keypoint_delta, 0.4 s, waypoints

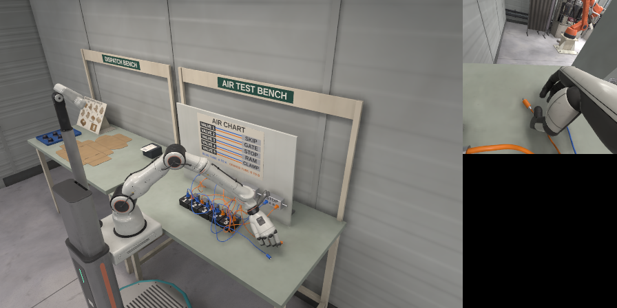R 201 1184 1268, 34 93 12, 34 0 -94, 14, tips 24 42 154, 24 92 157, 9 61 105, -14 57 94, -30 55 85. Base. Camera 2063, -1 46 89, 100 2 0

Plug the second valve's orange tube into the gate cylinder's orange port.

R500505500498500505502499496t500500500i500500500m500500500r500501500l500500500
